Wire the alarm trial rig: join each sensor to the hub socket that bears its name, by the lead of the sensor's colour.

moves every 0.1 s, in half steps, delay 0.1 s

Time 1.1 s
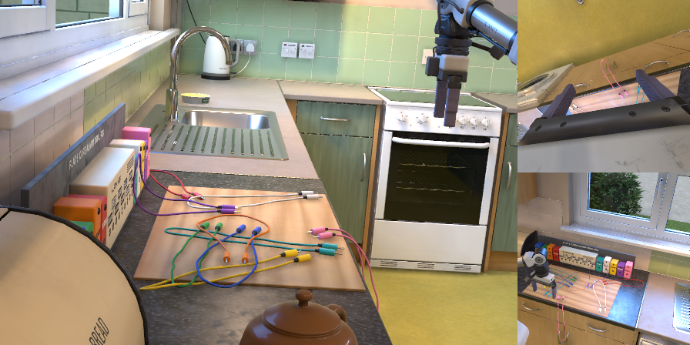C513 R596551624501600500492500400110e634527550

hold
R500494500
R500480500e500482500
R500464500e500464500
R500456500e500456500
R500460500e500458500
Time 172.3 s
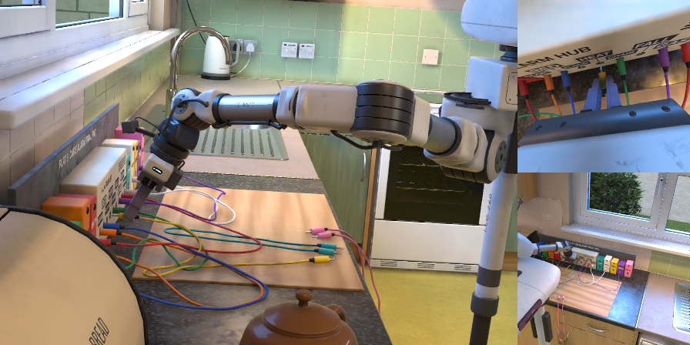C513 R447601591454589499499500600011e550537542

R484500500
R480502499
R478502498
R478502498500500503500
R476502498
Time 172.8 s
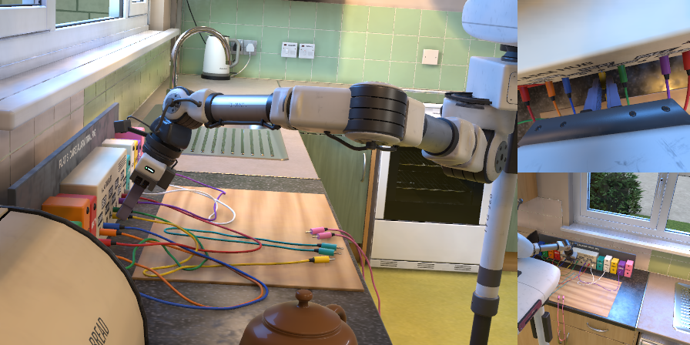C513 R444601591455589500499500600011e547538544

R476502498
hold
hold
R493502499
R501502498
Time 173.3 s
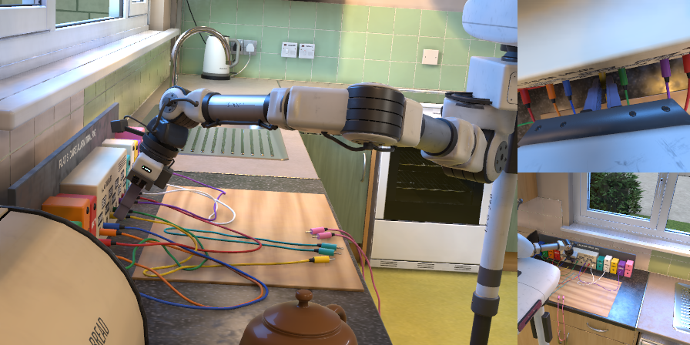C513 R443601591455589500499500600011e546539544

R504502498
hold
hold
R501502498500500500510
R503502500500500500509
hold
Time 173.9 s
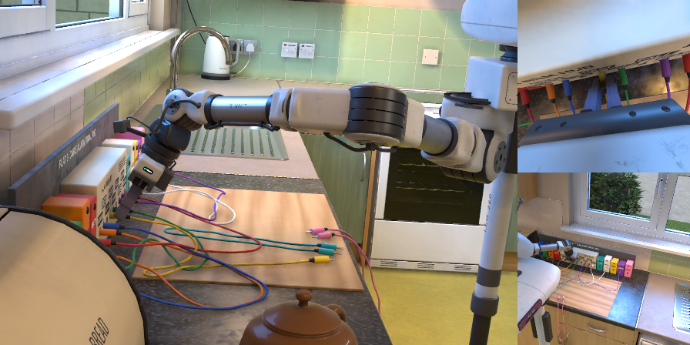C513 R443601591453588500499500600011e547538543

hold
hold
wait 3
R504492498
R511484499
R526472500
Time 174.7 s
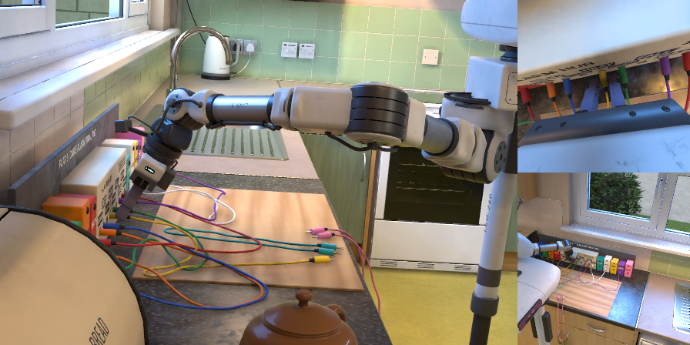C513 R445600591453588500499500600020e548538543

R540466502498506499500
R554468503498520499500
R563476503500536500500
R563488503500554500500
R563498505500570497500
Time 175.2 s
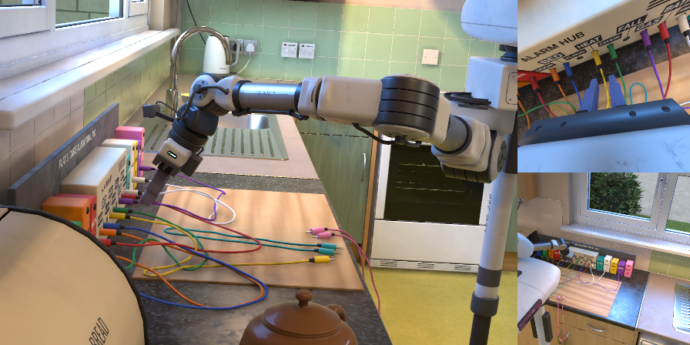C513 R458592591453588508518501598020e558534537

R562502507500576497500
R563502505500578500500
R561502504500578500500
R561502504501578498500
R562504507500578497500
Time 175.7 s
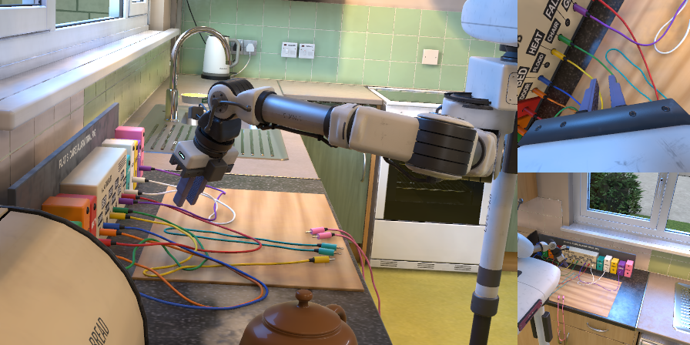C513 R474592593470588536578501563020e569546527

R563504505498578499500
R563502505498578499500
R563502505498578499500
R562502507500578497500
R561502504500578497500
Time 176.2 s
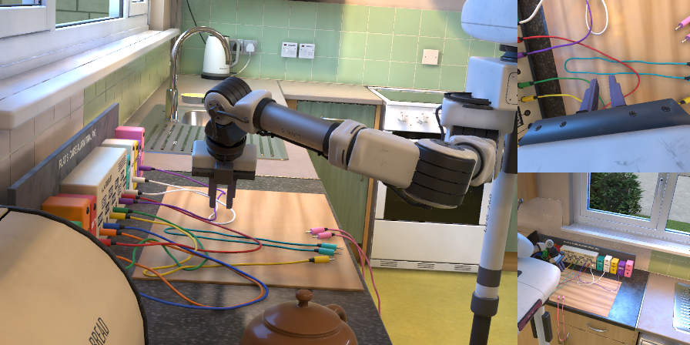C513 R492593594502588547600500496020e570556525

R561502504500578500500
R563502505500578500503
R563502505498578499500e480476512
R562500507498578499500e488438511
R563500505498576499500e494418513
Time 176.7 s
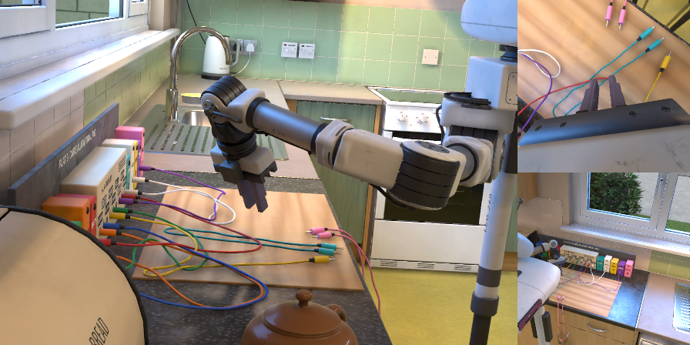C513 R508593595533588534572500430020e565557527

R561502504498576499500e496416517
R561502504500578500500e494440516
R561500504500578500500e493450518
R559504504500574500500e494466513
R556508502498566499500e494486508
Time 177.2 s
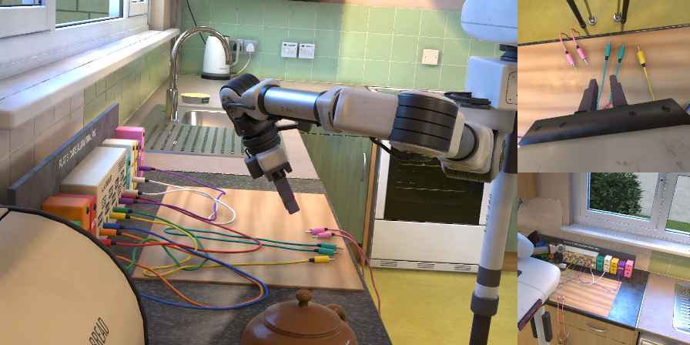C513 R525593596547588504508500400023e563539531

R546520501500550500500e496504502
R534528500500530500500e503496500
R521528499500514500500e504488501
R510520498e505482504
R504512498
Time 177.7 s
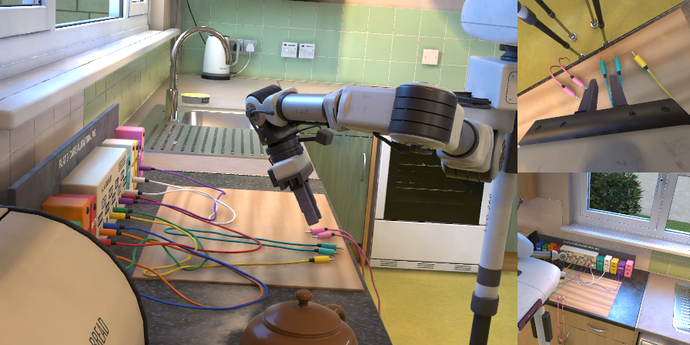C513 R535599596545588488475500403023e563536532

R501506498
hold
hold
R500500500
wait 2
R506504499
R513510497
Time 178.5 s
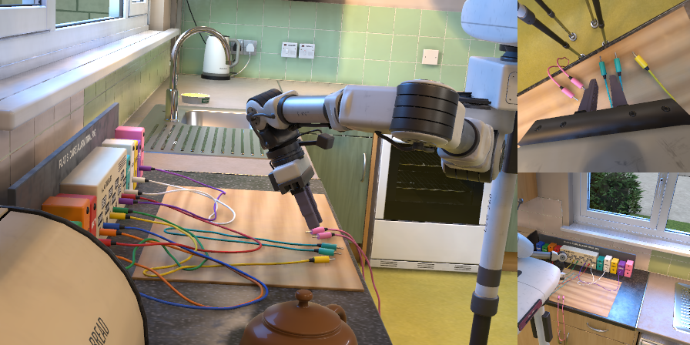C513 R535600596545588489475500403023e564535532

R521518494
R525522492
R522524492500498500500
R517524496
R510522498
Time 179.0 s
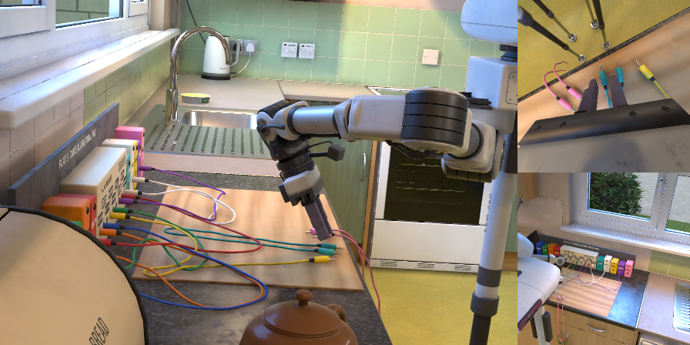C513 R541605594545588489476500403023e567537530

R503520500
R500514500
R500510500
hold
hold
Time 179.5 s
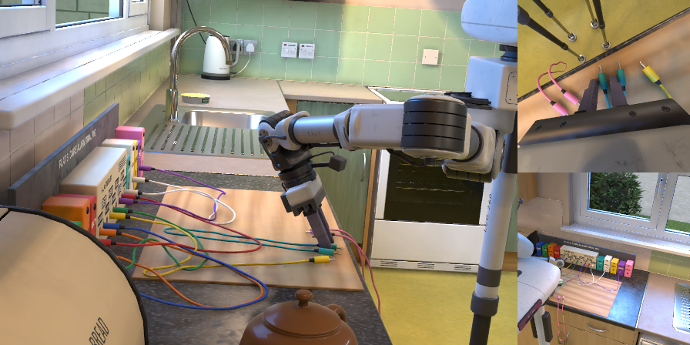C513 R542609594546588489476500403023e567540529

R500500500500500500478
hold
hold
hold
hold
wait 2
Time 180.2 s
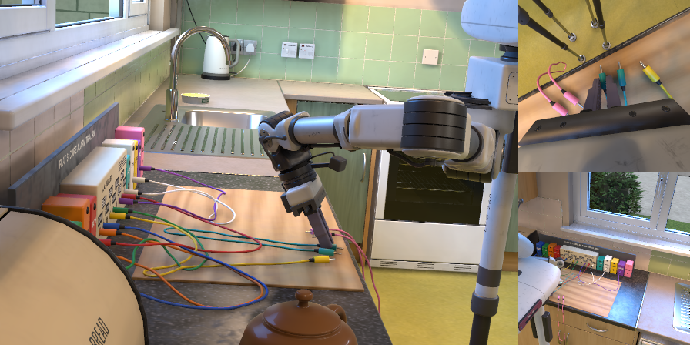C513 R542609594546588489476500403010e567540529

hold
R498490499
R496476499500496500500
R486458499500482500500
R474444497500468500500e516468503
R461446494500452500500e519468502
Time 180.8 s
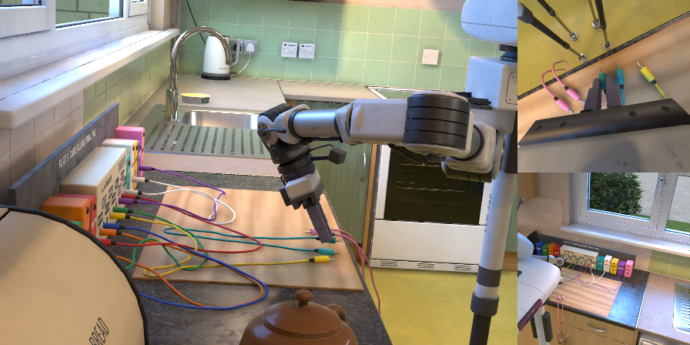C513 R540605594546588492482500402010e568538529

R451456493500440500500e518476500
R444474493501430498500e518486497
R440488492500426500500e517492496
R438496490502424501500e518498494
R437496492502422501500e517522486
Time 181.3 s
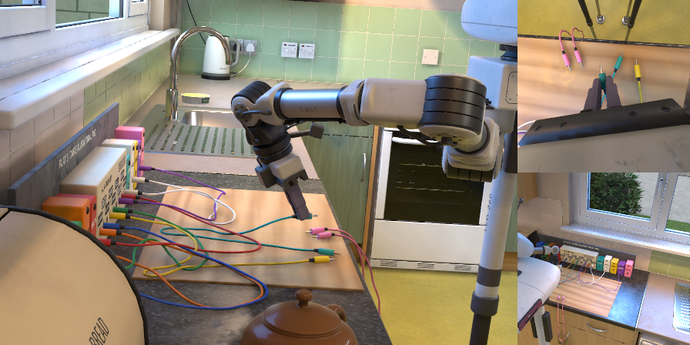C513 R527595592544588517538499407010e573532529

R435498491502422501500e518526484
R435498491500424500500
R438498490499424502500
R438498490500424503500
R437498492502422501500e522500492
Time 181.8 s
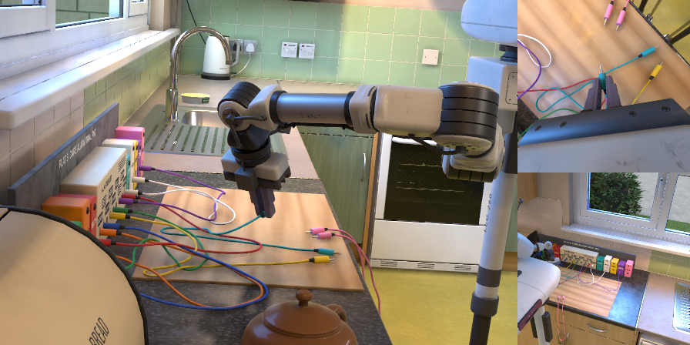C513 R509594590522588542589499455010e578534526

R435496491500422500500e519502492
R437496492500424500500e514498496
R438496490500424503500e511494499
R438498490500422503500e506498499
R436498489500422500500e496490505
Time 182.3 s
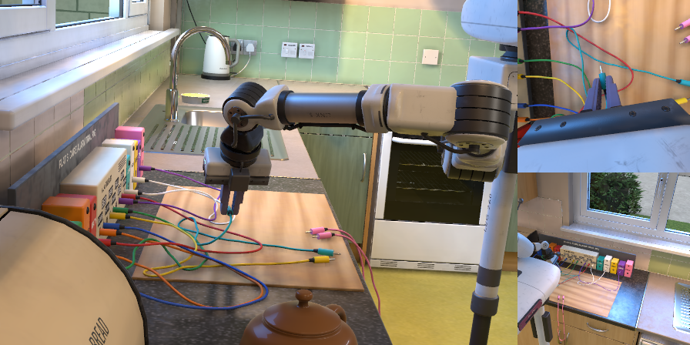C513 R492593588488588545597500525010e582533525

R435496491500422500500e485496506
R437496492502422501500e478500508
R437498492502422501500e470498511
R438496490500424500500e458496517
R437496492500424500500e448498522
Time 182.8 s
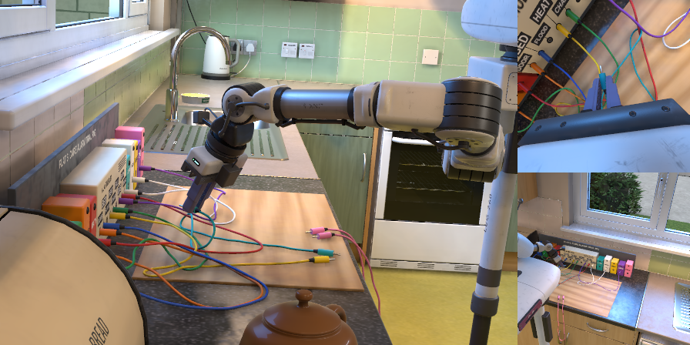C513 R475593585461588526556499583010e577532527

R437500492500428503500e441500527
R438508493499442502500e440498531
R440514494500460500500e444496534
R446518497500478500500e454504527
R456516497
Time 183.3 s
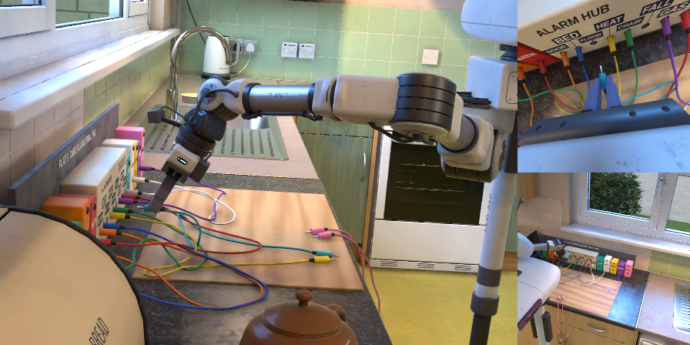C513 R458594583453589501502500600010e562532535

R470512499
R482504500
R490500500
hold
hold
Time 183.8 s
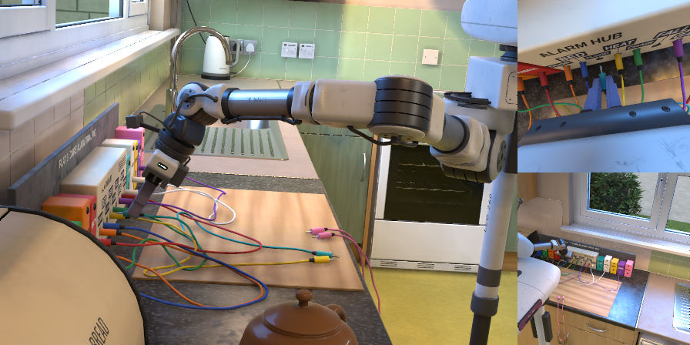C513 R450597583453588499499500600010e556534538

hold
R497504500
R496508499
R493512499
R490516500
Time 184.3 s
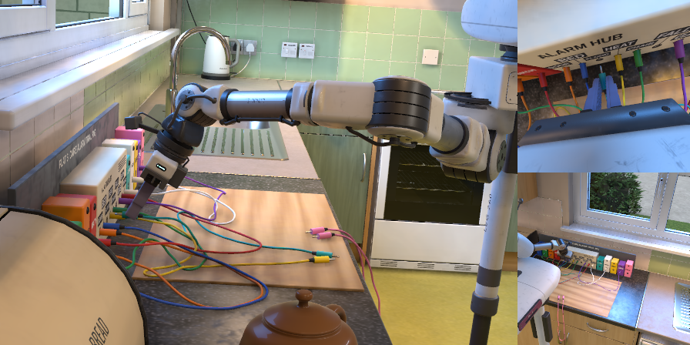C513 R450598583453588499499500600010e555535538

R487514500
R487510500
R486506501
R484502500
R484500500
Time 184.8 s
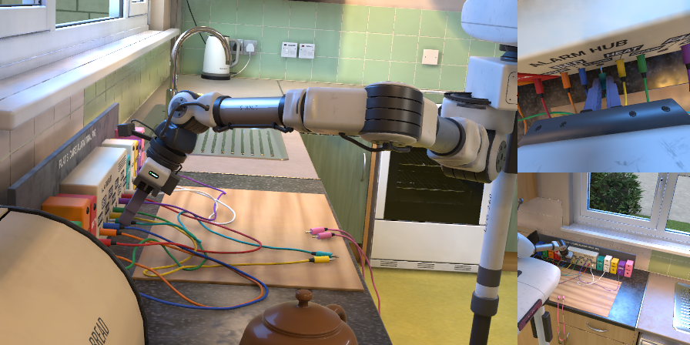C513 R447601583453588499499500600010e552537539

R482500500
R477500499
R476500501
R476502501500500503500
R477502499
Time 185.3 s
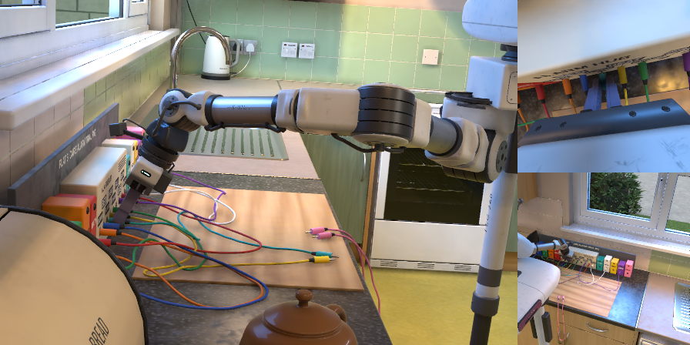C513 R444601583455589499499500600010e550538541

R484502500
hold
hold
R493502499
R502502501
hold
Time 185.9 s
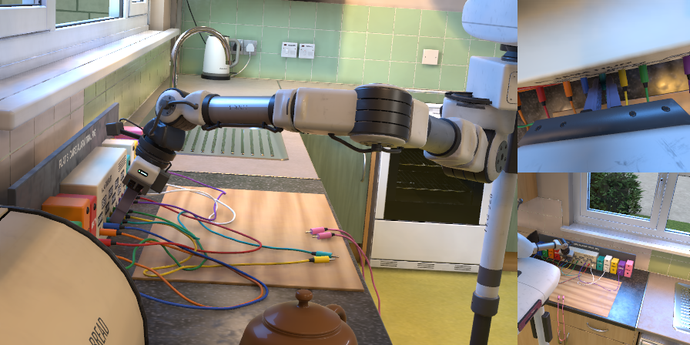C513 R443601583455589499499500600010e549538542

R502502501
hold
hold
R502502501500500500510
R503502500501500498509
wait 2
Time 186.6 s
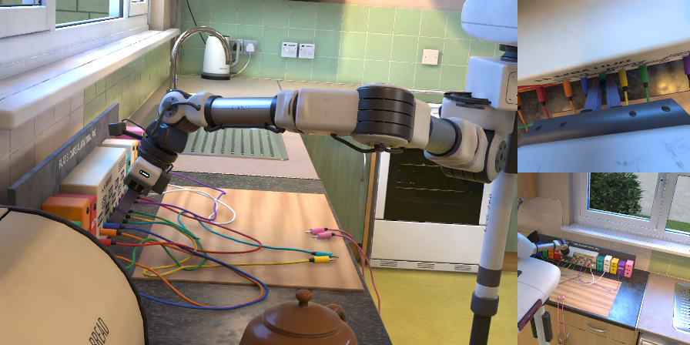C513 R443601583453588499499500600010e550538541

hold
R500500500
hold
hold
R504492501
R513484500
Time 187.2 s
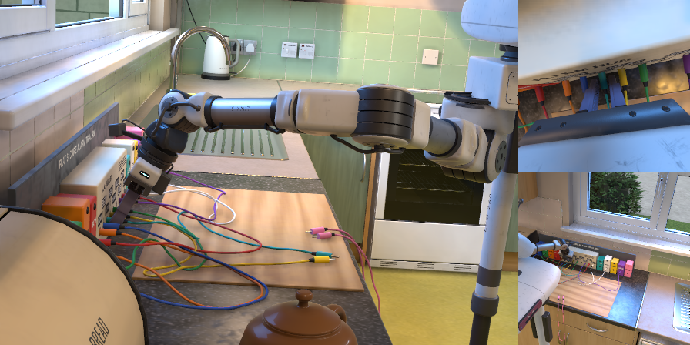C513 R444601583454589500499500600019e550538541

R527472499499502502500
R541464500500506500500
R553466502500520500500
R561476501500538500500
R561490501500556500500
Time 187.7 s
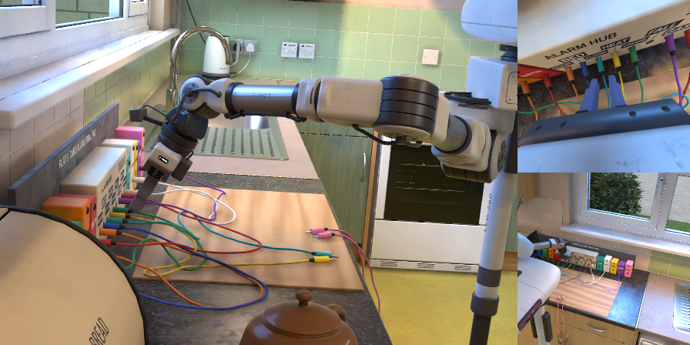C513 R454593583454588504509500600019e557534537

R560498503498570499500
R560502503498578499500
R558502502501578498500
R558502502501578498500
R558502502498578499500
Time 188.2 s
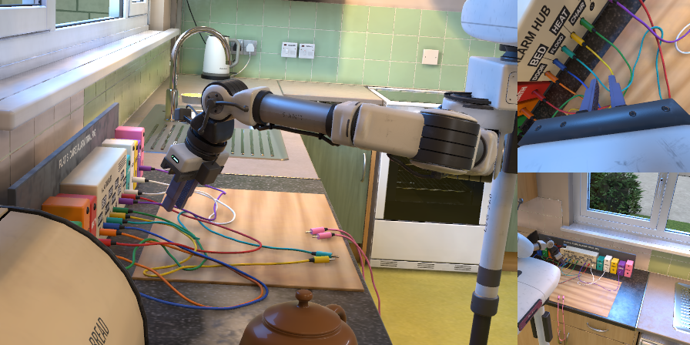C513 R470592584466588532569500573019e571544526

R560504503498580499500
R560504503500580497500
R560502503501578498500
R558502502500578500500
R558502502498578499500
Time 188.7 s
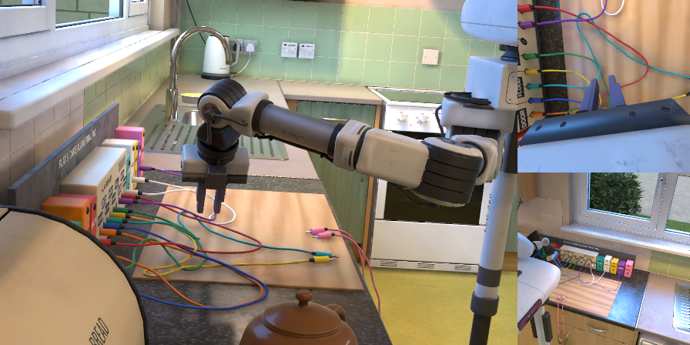C513 R486592584496588547600501508019e572555524

R560502503498580499500
R560502503498580499500
R560502503498578499503e482488509
R558502502498578499500e488442511
R560500500498578499500e496408515
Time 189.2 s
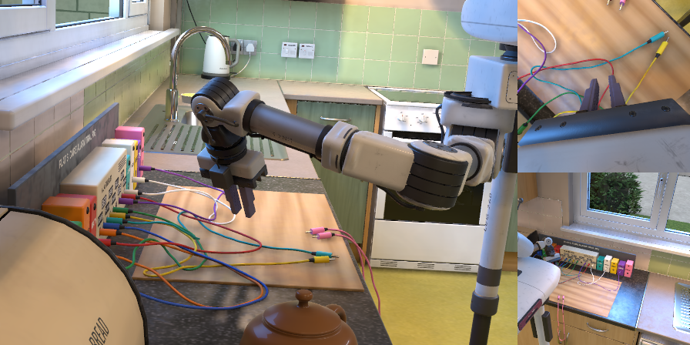C513 R502593584528589537579500439019e567557526

R560500500498578499500e499414517
R558500502500578500500e497438516
R558502502501578498500e495464512
R558502502498578499500e500458513
R558504502498576499500e502466510
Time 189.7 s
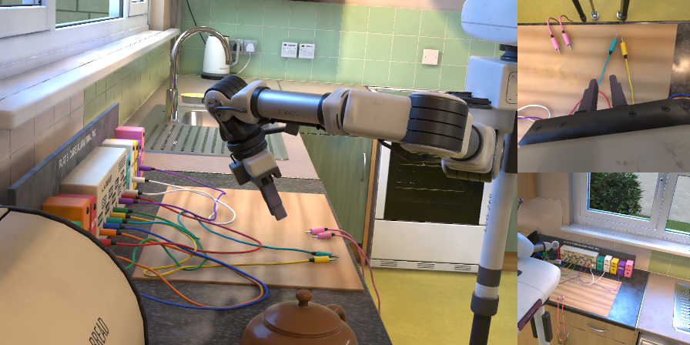C513 R518593584546588509519500402022e567539529

R555506499498570499500e506484502
R545518499501554498500
R534528497500534500500
R521528497500516500500
R513522497
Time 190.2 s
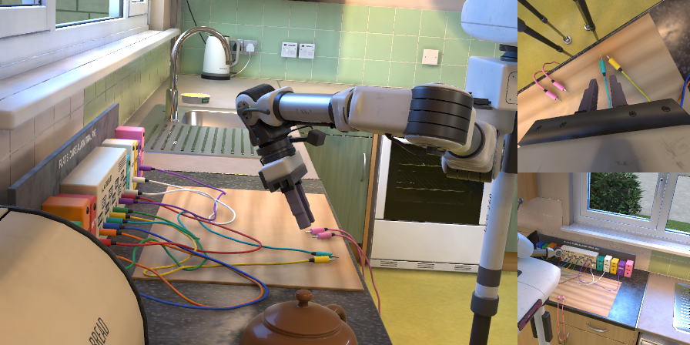C513 R531597584544588485469500405022e568536530

R506512499
R501506498500500500500
hold
hold
hold
R506504499
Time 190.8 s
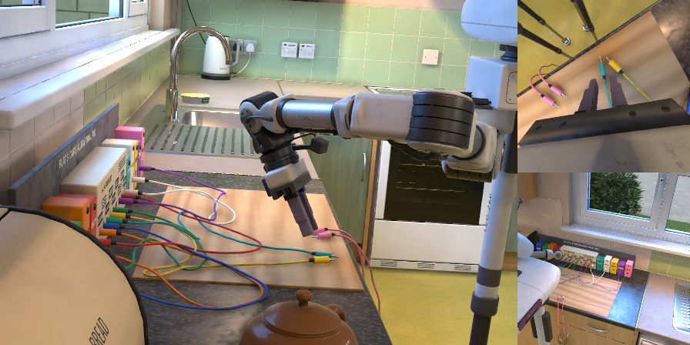C513 R532600584545588485469500405022e569538529

R510510498500500500497
R518520494
R524526494
R522526495
R517526496
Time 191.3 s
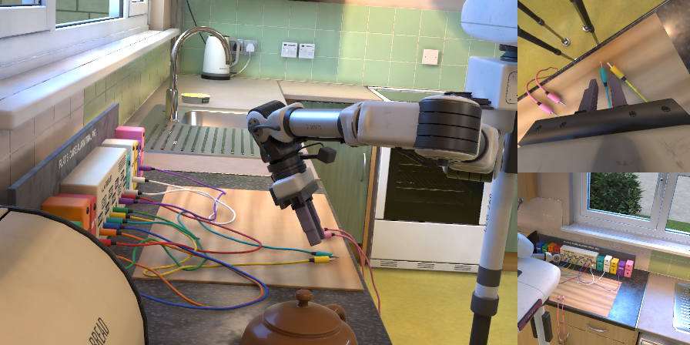C513 R536604583544588485469500405020e572539527

R508524496
R503520497
R500514500
R500508500
R500504500
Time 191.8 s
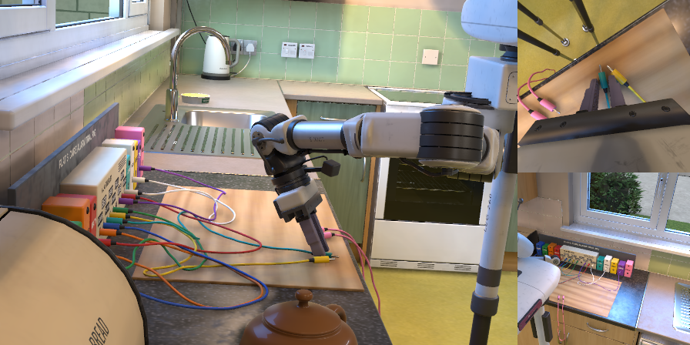C513 R537609582545588485469500405019e573542526

hold
hold
R500504500500500500481
hold
hold
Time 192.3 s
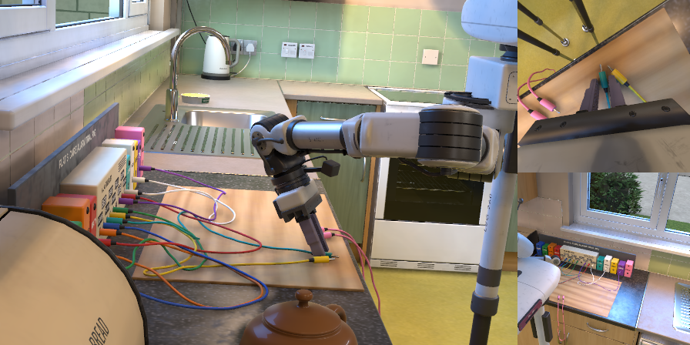C513 R537609582545588485469500405019e572542526

hold
hold
hold
hold
hold
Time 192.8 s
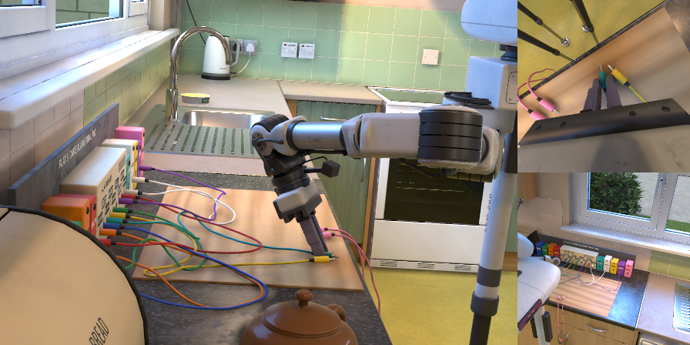C513 R537610582545588485469500405011e572543526

hold
hold
R501492498500498500500
R500478500500494500500
R499456507500484500500e509470505
R494440516500470500500
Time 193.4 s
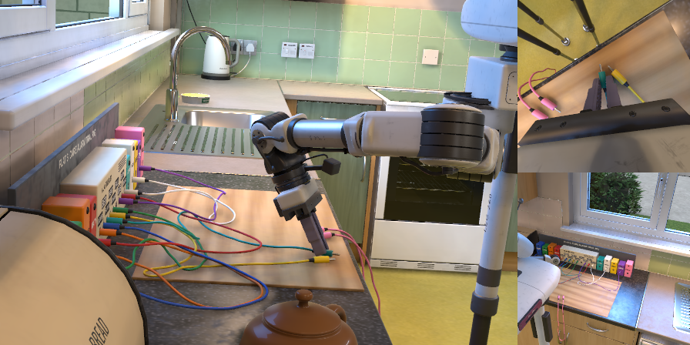C513 R538608582545588486470500404011e573542526

R481444526500452500500
R468458536501438498500
R452476546503430500500e488480511
R441490552502424501500
R437496554500422500500
